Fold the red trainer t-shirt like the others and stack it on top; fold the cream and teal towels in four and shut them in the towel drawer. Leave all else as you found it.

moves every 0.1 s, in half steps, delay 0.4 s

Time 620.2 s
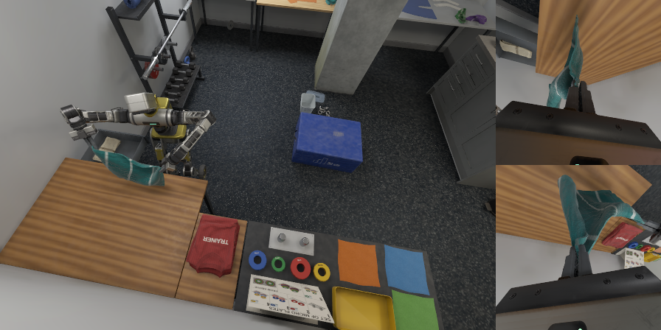C561 R293757415520588457587504549003e241757472 L371803407432571483514490402003e444762479

R482530517497474515500 L524480504490508479500e502502501
R484530516497474515500e475508519 L522482503489508481500e502502501
R486532517499474516500e477506520 L522482503491510482500e502502501
R488532518499474516500e478512514 L523482506491506482500e502502501
R489536517498474513500 L522482507492502480500e501498506
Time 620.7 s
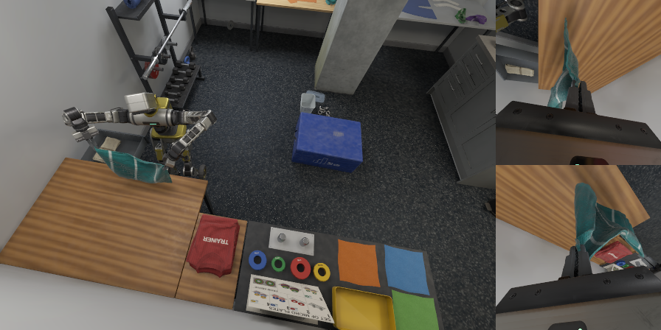C561 R288765420517590459571518568003e234762474 L378798408445581481504479402003e445762480

R492538516498476513500 L519482508493500481500e498494506
R495540518500476514500 L517482507493500481500e498494503
R495540518500476514500 L519482508493500481500e498494503
R495538518499476512500 L519482508493500481500
R494538520499476512500 L518482510493498481500
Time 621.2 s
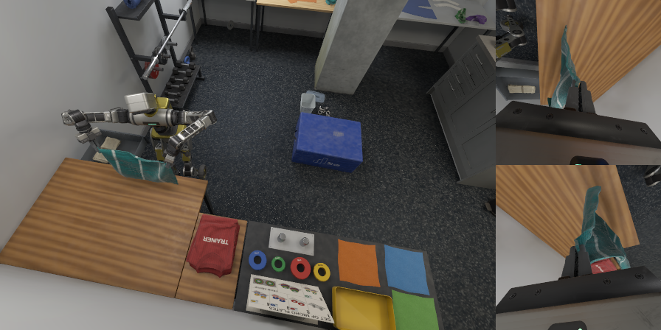C561 R286774424514591461552527581003e229765478 L383793409458588476496472404003e445762481

R494540520498476513500 L518484510493498481500
R496530514501482510500 L514488507496500485500
Le501500498
hold
R500500500500500500500
